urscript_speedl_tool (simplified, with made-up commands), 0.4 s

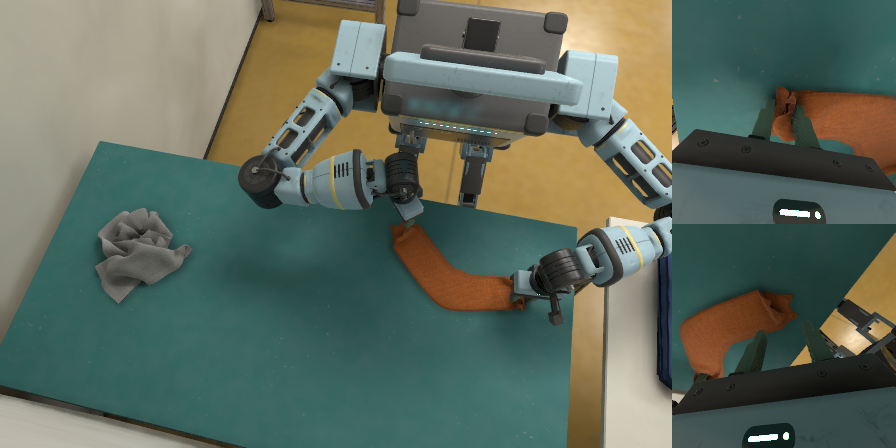R 112 1181 574, 8 100 5, -44 -1 90, 50. L 392 1271 384, -13 99 1, -99 -14 10, 26. Base. Camera 2106, -4 91 42, 100 4 0

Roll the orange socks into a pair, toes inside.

right: speedl(in_tool([0.000, 0.000, 0.000, 0.00, 0.00, 0.00]), a=5)
right: rq_move(138)
left: speedl(in_tool([0.000, 0.025, 0.005, -0.06, 0.00, 0.00]), a=5)
left: rq_move(239)
set_base([0.000, 0.000, 0.000])
